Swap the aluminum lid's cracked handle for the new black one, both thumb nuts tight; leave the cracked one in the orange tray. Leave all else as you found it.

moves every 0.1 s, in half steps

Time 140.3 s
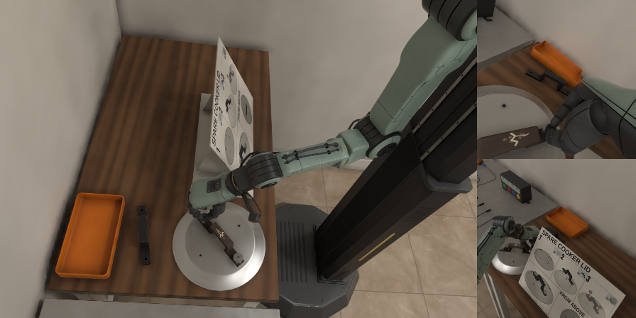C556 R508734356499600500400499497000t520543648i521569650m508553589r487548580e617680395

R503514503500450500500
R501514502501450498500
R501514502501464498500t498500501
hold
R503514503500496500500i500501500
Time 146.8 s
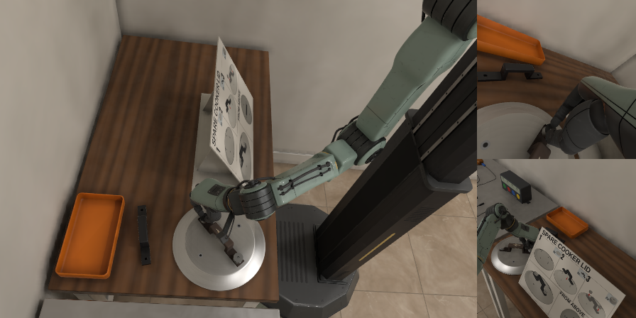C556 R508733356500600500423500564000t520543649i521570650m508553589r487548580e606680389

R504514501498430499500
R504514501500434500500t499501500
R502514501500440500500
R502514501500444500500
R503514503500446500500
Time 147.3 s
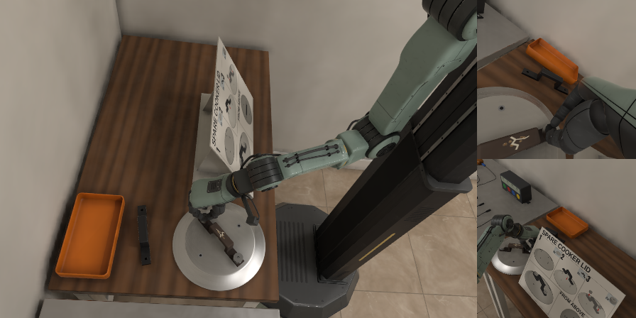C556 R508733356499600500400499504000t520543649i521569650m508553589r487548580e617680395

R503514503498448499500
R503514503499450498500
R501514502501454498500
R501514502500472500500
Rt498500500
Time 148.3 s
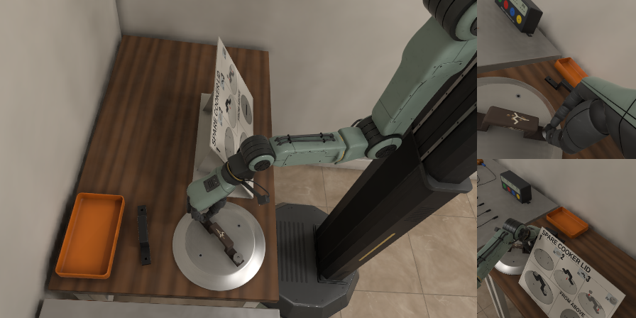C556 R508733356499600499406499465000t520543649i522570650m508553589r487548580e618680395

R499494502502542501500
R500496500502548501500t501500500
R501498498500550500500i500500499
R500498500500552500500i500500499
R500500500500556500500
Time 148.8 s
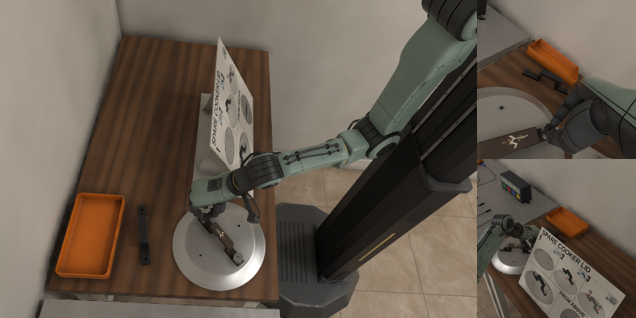C556 R509732356500600500401500513000t519543649i522569650m508553589r487548580e616680395

R499500498500558500500
R499500498500564500500
R498500499500568500500
R498500499501572498500
R501500498501576498500
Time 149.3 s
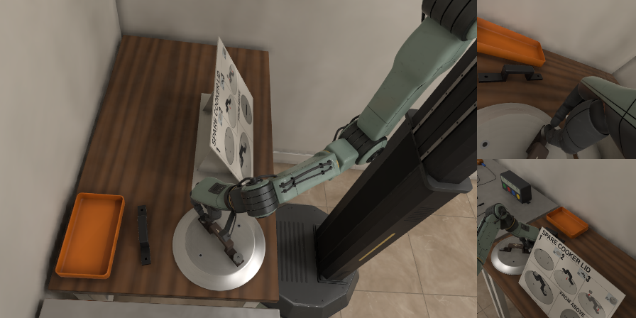C556 R508732356499600499427500568000t519543649i522570650m508553589r487548580e604680388

R501500498501576498500
R498502499501572496500
R500510500501558496500
R500518500501532498500
R500514500501484498500
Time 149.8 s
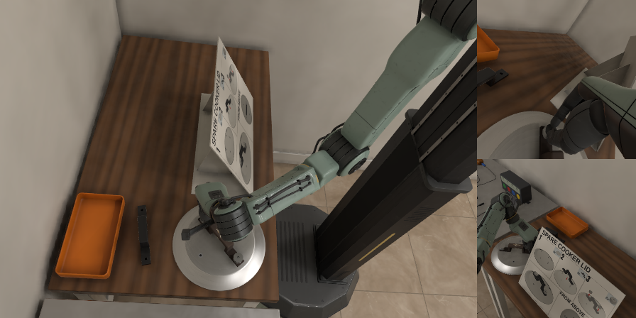C556 R508733356499600501475499597000t518543648i522569650m508553589r487548580e590677378

R502514501499442496500
R502514501499426498500t501499500
R502514501501422498500t501499500
R502514501501420498500
R502514501498422499500
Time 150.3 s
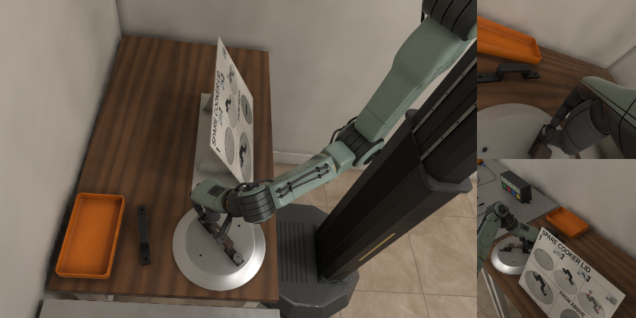C556 R508733356500600501422499563000t520543648i522569650m508553589r487548580e605680389

R502514501498428499500
R502514501500434500500
R502514501500438500500t499500501
R502514501500442500500i500501501
R504514501500446500500
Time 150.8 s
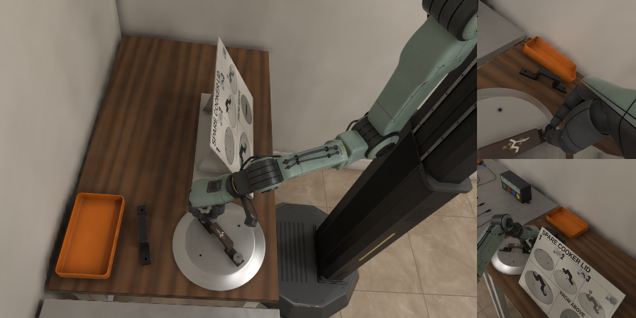C556 R508733356500600501400500507000t520543649i522569650m508553589r487548580e616680395

R504514501498448499500
R501514502498448499500t499499500
R501514502500450500500
R502514501500466500500
R502514501500484500500
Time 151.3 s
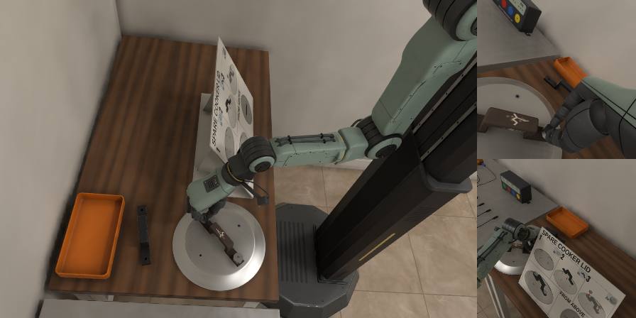C556 R508733356499600500406499465000t520543649i522569650m508553589r487548580e618680395

Rt498499500
hold
R501514502501500498500
R501504502501508498500t498495500i499506500
R501492502501520498500t498490500i498510500
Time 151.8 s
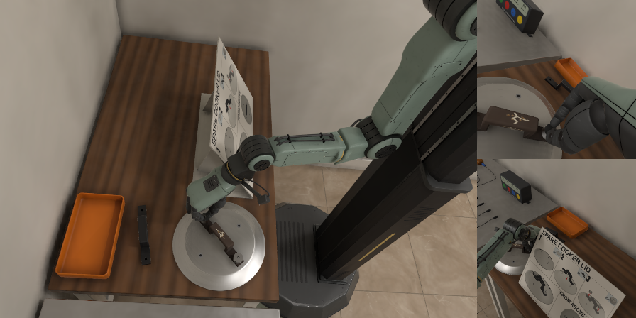C556 R508733356499600500406499466000t519543649i522570650m508553589r487548580e618680395

R502490501501532498500t499485500i498515500
R500492500500544500500t501488500i499513500
R500496500501536502500t501494500i499506500
R500498500502516501500t501499500
R498502499500518500500
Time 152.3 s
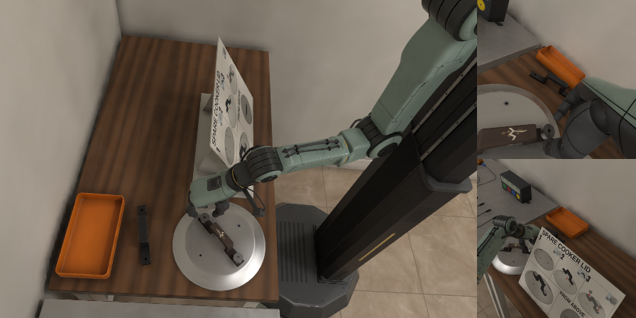C556 R509732356500600500400500494021t519528649i520585650m508553589r487548580e618680396

R498508499500536500500
R501518498500534500500
R501526498500516500500
R500522500
R500510500
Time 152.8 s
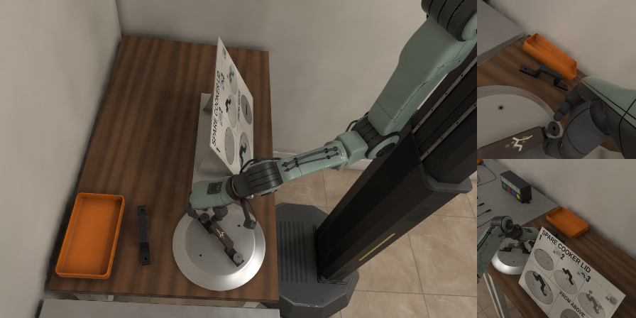C556 R508736356500600500401500514021t519529649i520584650m508553589r487548580e616680395

hold
hold
Rt501503500i501496500
Rt501506500i501493500
hold
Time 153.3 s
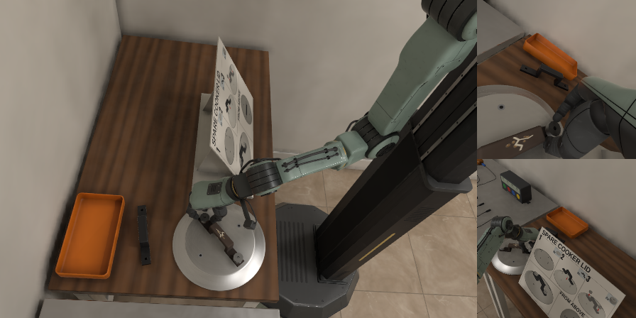C556 R508737356500600500401500514016t519531649i520581650m508553589r487548580e616680395

Rt500505500i501493500
Rt500504500i501494500
Rt500501499i500497499
Rt501507498i501492497m500500498r500500498
Rt501513496i502486495m500499496r500500496
R500500500500496500500t501516496i502483495
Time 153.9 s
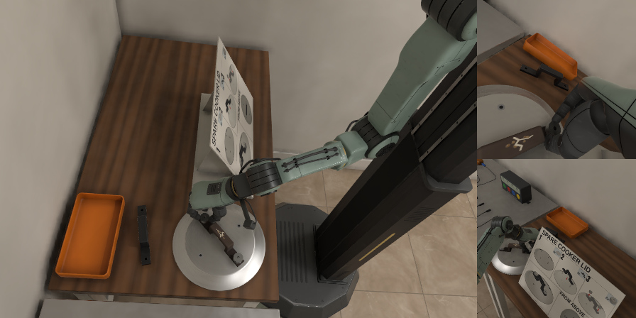C556 R508737356500600500401500514010t520535648i521576650m508553588r487548578e616680395

R500500500500476500500m500500496r500500496
R500498500500458500500m500500496r500500497
R501498502500452500500m500500496r500500497
R499500502500450500500m500500496r500500497
R500498500498454501500
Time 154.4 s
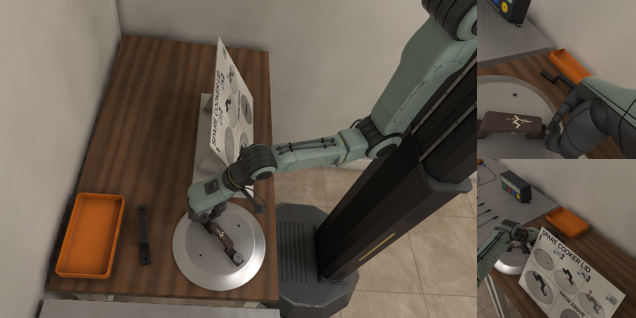C556 R508737356500600501402500478009t521535648i521575650m508552581r487548573e618680395

R500492500498472501500m500500496r500501497
R500486500
R500490500m500501497r500501497
R502496501501500498500
Rt500513496i502487496m500501498r500501498
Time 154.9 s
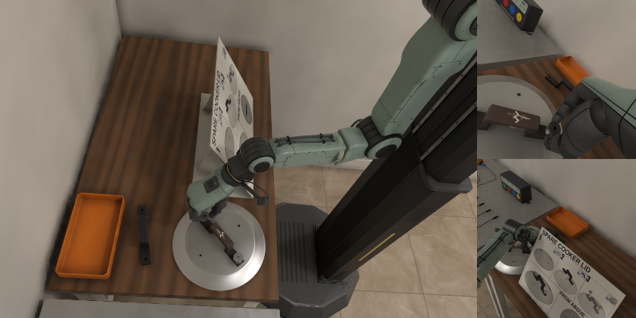C556 R508734356500600500406500466010t520535648i521575650m508553577r487550568e618680395

Rt499508498i501492498r500502499
R500498500t499506498i501493498m500501499
R501480498
R496462493500504500500
R486466467500516500500
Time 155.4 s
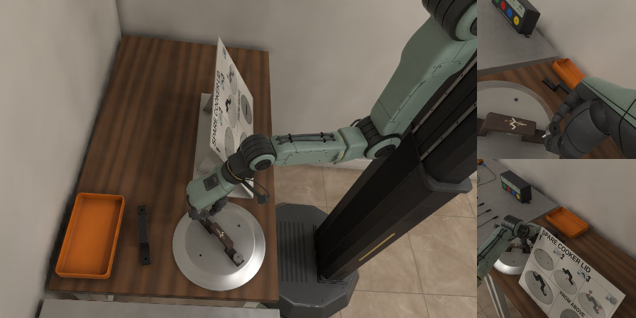C556 R508729354500600500405500469012t519534648i521576650m508554575r487552568e617680395

R476480437500528500500t501508498
R471500426500530500500t501510498i501491498
R471520432500528500500t502512498i502489497
R482538458500518500500t502513497i502487496
R495546482500508500500t502514496i503485495
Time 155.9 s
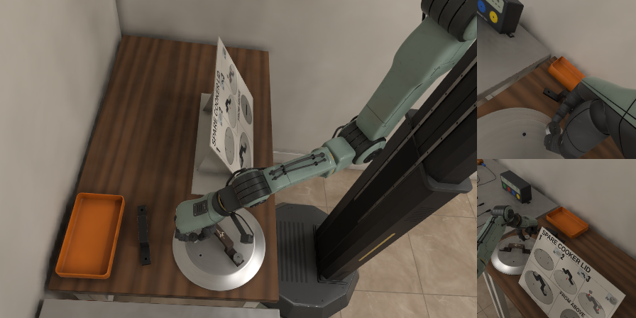C556 R501734339500600501400500491011t520535648i521576650m508554575r487552568e606680390

R501542498t501515496i502484495
R501532502
R501518502t501516496
Rt501511497i502490497
Rt501507499i501494499
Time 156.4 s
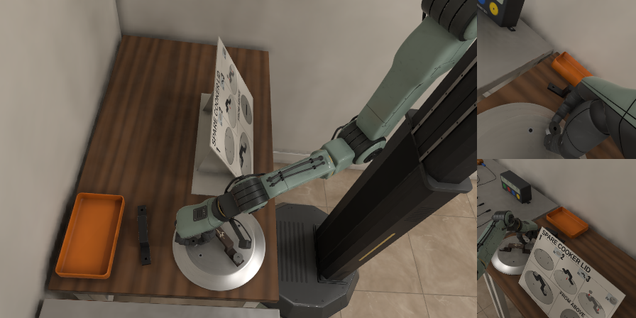C556 R501740339500600500400500492011t520535648i521575650m508554575r487552568e606680389

hold
R500502500t500505499i500495499
Rt500502499i500498499
Rt500500499i500500499
Ri500501500
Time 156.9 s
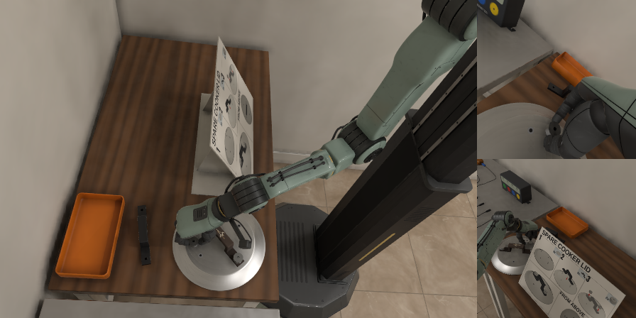C556 R502740339500600500400500491013t520533648i521576650m508554575r487552568e606680390

Rt500499500i500501500
Ri500502500
Rt500498500i499504500
Rt500495500i499508500m500498503r500499503
Rt500494500i499506500m500498508r500497507
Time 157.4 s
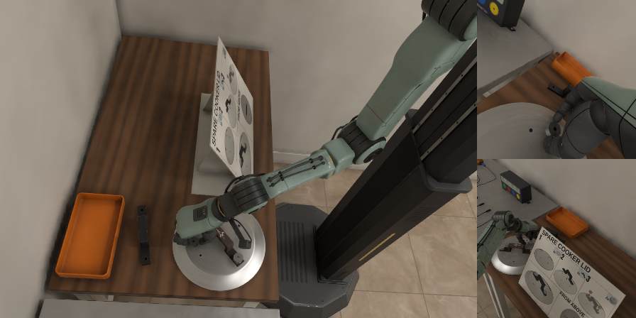C556 R501740339500600500400500491018t520530648i520582650m509553577r487551569e605680389

Rm500499510r500497508
R500496500t500496500m500499508r500498507
R500474500m499500506r500500505
R502448499t500501500m499500503
R521434493i500499500m500501503r500500502
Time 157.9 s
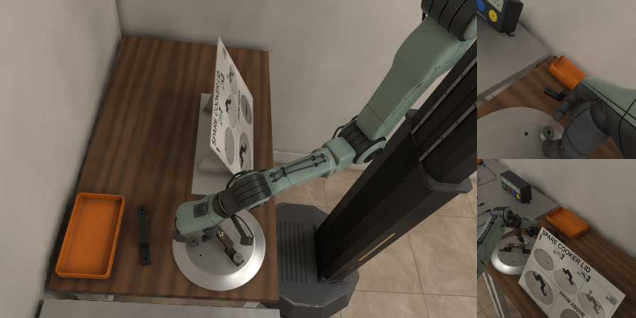C556 R502732339500600500400500491023t520526648i520585650m508552588r487549579e606680390

R544434485t500503500
R570458478
R589484470
R594500468
R589504470
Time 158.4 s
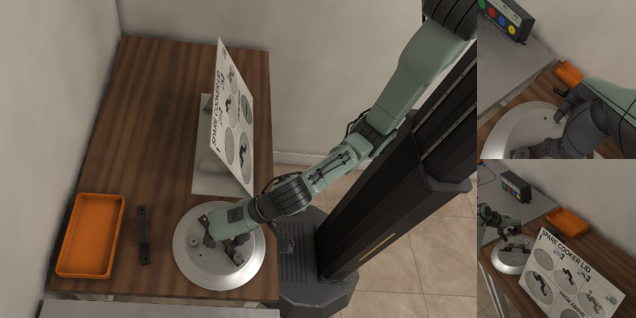C556 R523725332499600500400499492020t520529648i520584650m508553589r487548579e615680396

R570510478
R550514485
R527512491
hold
hold
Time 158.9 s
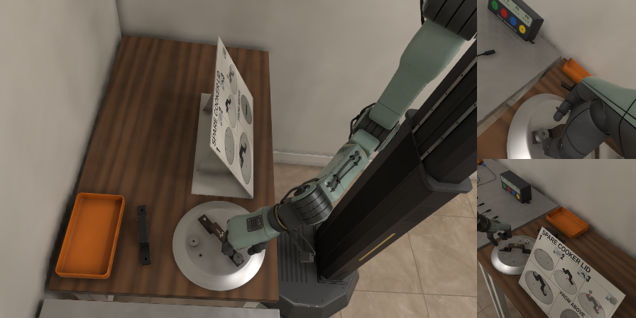C556 R533727329499600500400500491020t520529648i520584650m508553589r487548579e618680401

hold
R500504500500520500500t500502500i500498500
R501508498500540500500t500505500i501494500
R501510498500546500500t500508500i501491500
R499510498500546500500t500510500i501489500
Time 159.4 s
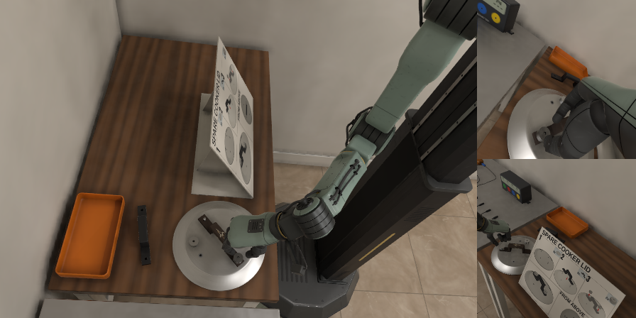C556 R533729329500600500402500520011t520535648i521577650m508553589r487548579e614680397

R499510498500546500500t500510500i501491500
R500508500500546500500t500508498i501491498m500500499r500500499
R500508500501546498500t500498500i500500501m499500500r500500501
R500510500502546499500t500499501i500500501
R498510499502546499500t500500501r500500501
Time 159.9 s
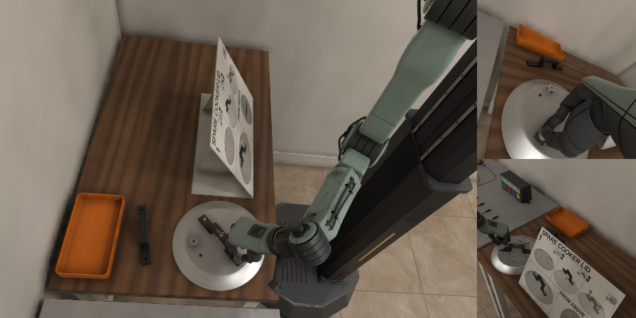C556 R533731329499600500418500557002t520540648i521571650m508553589r487548580e607680387

R501510498501544498500
R501520498500542500500t501515495i502484494m500500498r500500498
R500530500500530500500t500501500i500500499m501500500r500500499
R499522502501484498500i499503501m500500501
R502518501501436498500r500500501
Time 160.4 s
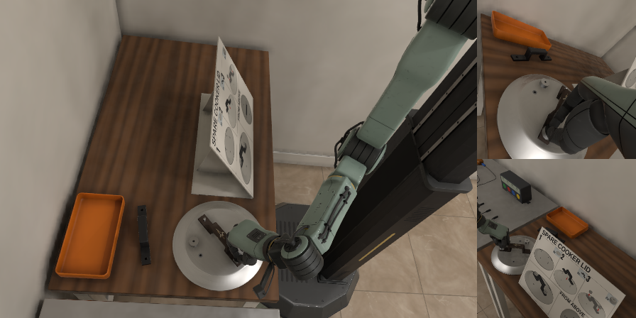C556 R532734328499600500428500569000t520548647i522564648m508553589r487548579e603679381

R502520501502416499500t500501500i500498500m500500499r500500499
R502520501502414499500t500509497i501491497m500500496r500500496
R501520502501420498500t500509497i501493497
R501520502501428498500t501506498i501496498m500500496r500500496
R503520503502432499500t500502500i500499500m500500496r500500497
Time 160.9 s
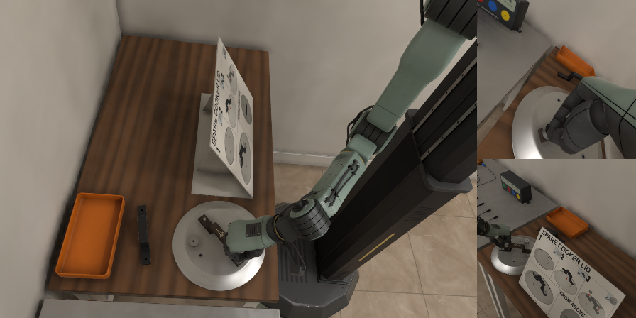C556 R533734328500600500400500503000t520547647i523563648m508553585r487548575e615680398

R501518502502440501500t500501500i500501501r500500497
R501518502500446500500t500502500m500500496r500501497
R501520502500448500500t500501500m500500496r500501497
R501520502502448501500t500499500i500503501r500501498
R501520502502450501500i499504501m500500499r500501500
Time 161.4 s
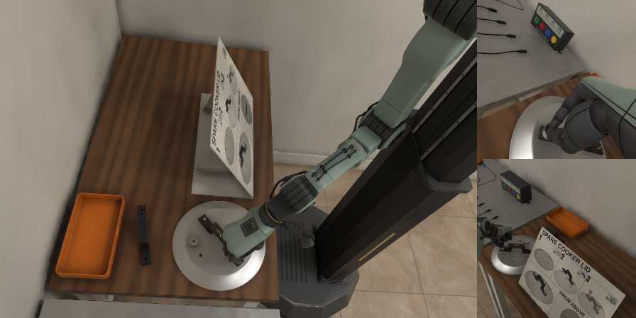C556 R532734328500600499411500454000t520547647i523562648m508553579r487549570e622679402

R501520502502450501500t499498501i499505501m500500502r500500502
R503520503502450501500t499498501m500500504r500500503
R501520502502450501500t499501500i499502501
R501520502500450500500t499503500i500499500m500500499r500501499
R501520502500450500500t499504499i500498499m500500496r500501497
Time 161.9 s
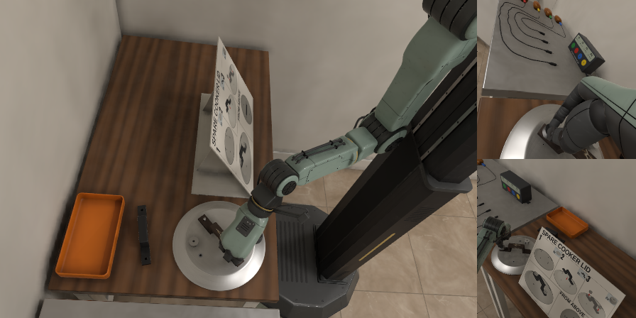C556 R533734328500600499441499419000t520548647i523563648m508553582r487550572e621680399

R499520502502448501500t500502500i500499500
R499520502502442501500t499500500i500501500m500500497r499501497
R499520502502436501500t499499500i500501501m500500499r500500499
R499520502502430501500i499502501m500500501r500500501
R500520500500424500500t499498501m500500502r500499503
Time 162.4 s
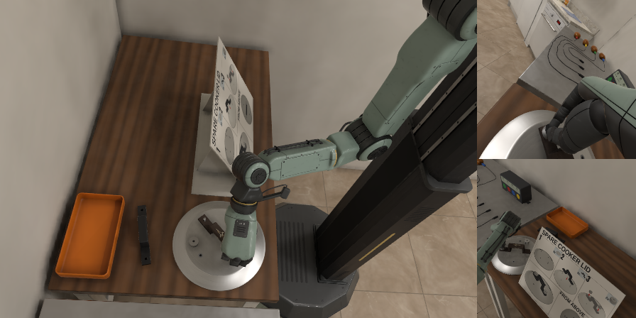C556 R533734328499600499496499400000t521547647i523563648m508553579r487551570e610680392

R501520502501418498500t499499501m500500502
R501520502502412499500m500500502
R502520501502410501500t499498501i499503501m500500502r500500501
R502520501500410500500t499497501i499504501m500500502r500499502
R501520502501426498500m500500502
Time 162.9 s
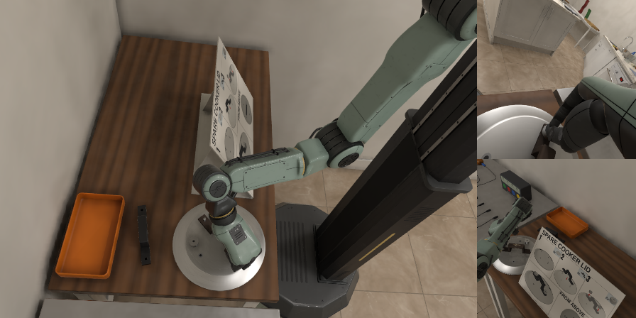C556 R532734328500600499569500428000t521548647i522563648m508553582r486549573e588677383

R502520501501462498500m500500503r500499502
R502520501t499496501i499504502r500500502
Rm500500502r500500502
Ri499505502m500500502r500500502
R502514501500506500500
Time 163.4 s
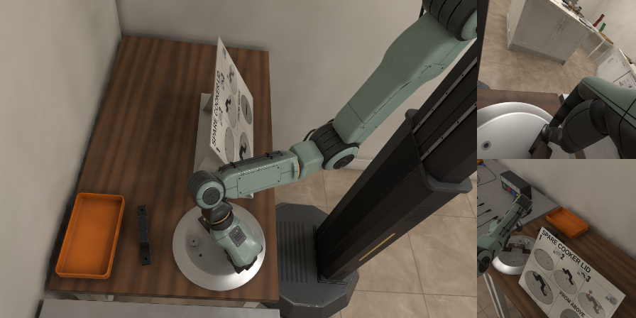C556 R533734328500600500575500434000t520547647i523563648m508553586r486549576e583675380

R501502498500520500500r500500501
R501494498500540500500m500500501r500500501
R501494498499562502500t500498501i499506502m500500503r500499503
R502498501499576502500
R502500501498582501500t500499500i500501500r500500502
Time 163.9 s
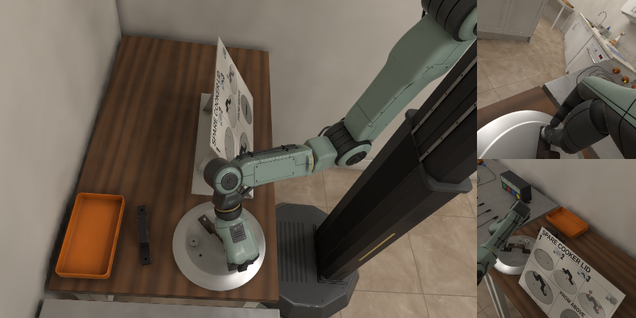C556 R533733328501600501532500405000t520543649i521569651m508553589r486548579e595679386

R500500500497582503500m500500501
R499500502499580504500
R500500500499574504500
R500500500499568504500
R500500500499564502500
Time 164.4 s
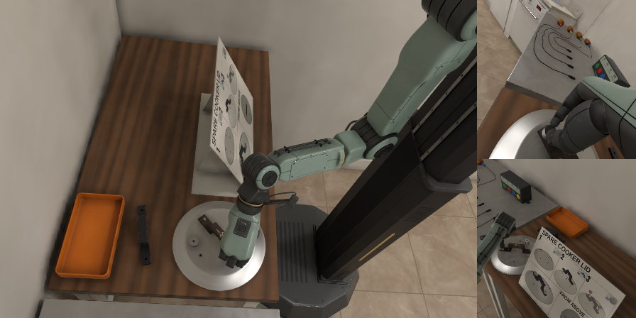C556 R533733328501600500462501407000t520543648i522569650m508553590r486548580e615680395

R500498500499560502500
R498498499499554504500
R498500499501550504500
R500500500501550502500
R500498500499548502500
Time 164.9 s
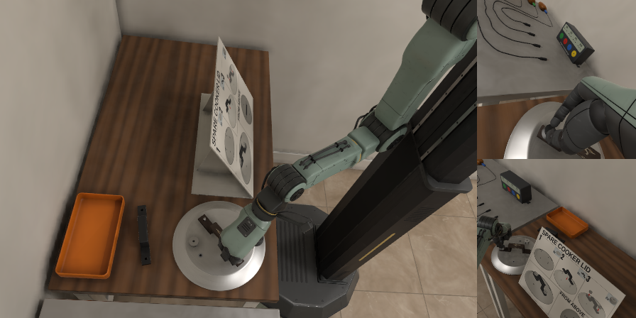C556 R533733328501600500422500438000t520543648i522569650m508553590r486548580e622679400

R500498500499546502500
R500500500499548502500
R500500500500550500500
R500500500500550500500
R501500498502550501500
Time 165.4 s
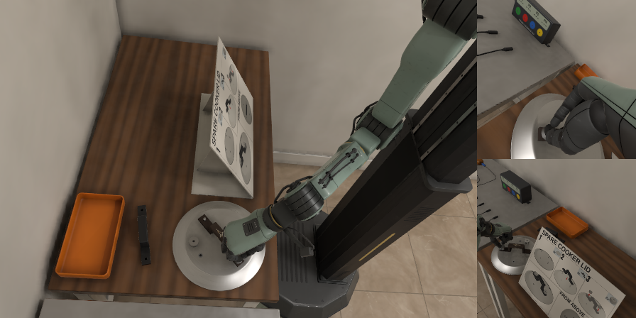C556 R533733328500600500402500480000t520543648i522569650m508553590r486549580e620679402

R501502498502556501500
R500502500500562500500
R500500500500566500500
R501500498501574498500
R501500498501580498500
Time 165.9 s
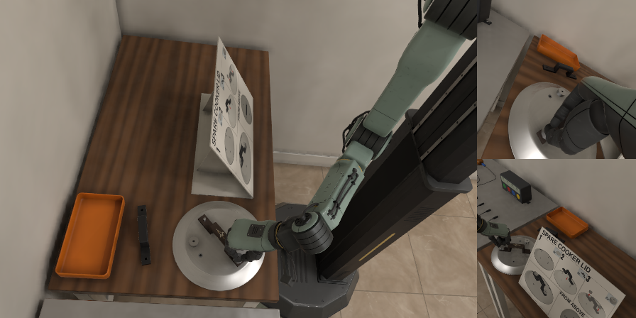C556 R533733328499600499409500542000t520543648i522569650m508553590r486549580e612680393

R499500498502580499500
R498506499503572497500
R500514500501556496500
R502516501501518498500
R504512501501462498500
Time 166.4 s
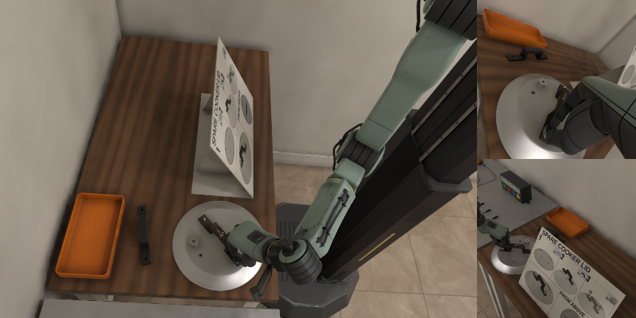C556 R532734328498600500437499578000t520543648i522569650m508553590r486549580e602679379

R504512501501424496500i500501500
R502512501501414496500
R502512501501416498500
R502512501500422500500
R504512501498430499500
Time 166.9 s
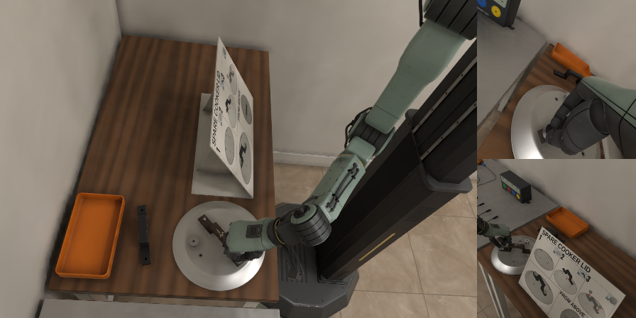C556 R532734328499600501401499510000t520543648i522569650m508553590r486549580e614680396

R504512501499436498500i500502501
R502512501501442498500
R502512501501448498500
R504514501501448498500t499500501i499503501
R504514501500448500500
